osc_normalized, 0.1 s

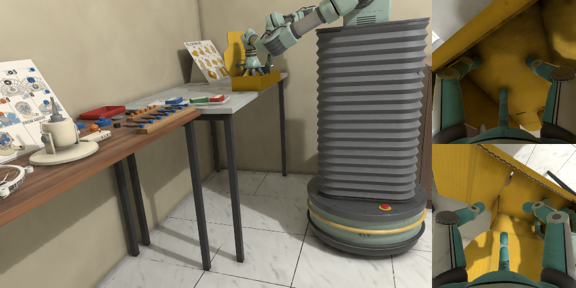R 523 -202 863, 25 11 -96, 17 97 16, 74, tips 0 -46 146, 39 22 146, -39 23 146. L 542 -37 777, -1 0 -100, 99 -11 -1, 84, tips 0 50 147, 43 -26 147, -43 -25 147. Base. Camera 65 1673 1029, 37 -88 -30, -93 -36 -10

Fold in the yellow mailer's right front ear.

[-0.097, -0.035, 0.034, 0.204, 0.028, 0.024, -0.07, 0.000, 0.000, 0.000, 0.000, 0.000, 0.000, 0.000, 0.000, 0.000, 0.000, 0.000, 0.000, 0.000, 0.000, 0.000, -0.20, 0.000, 0.000, 0.000, 0.000, 0.000, 0.000, 0.000, 0.000, 0.000, 0.000, 0.000, 0.000]
